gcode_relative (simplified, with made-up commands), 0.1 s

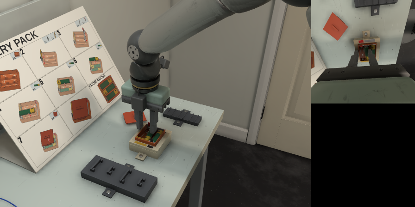R 591 -15 855, -1 0 -100, -100 0 1, 29. Camera 272 576 1387, 37 -74 -57, -90 -44 0

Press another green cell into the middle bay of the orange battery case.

G91 G1 X0.3 Y-0.1 Z-4.2 A0.0 B0.0 C0.0 S27.7
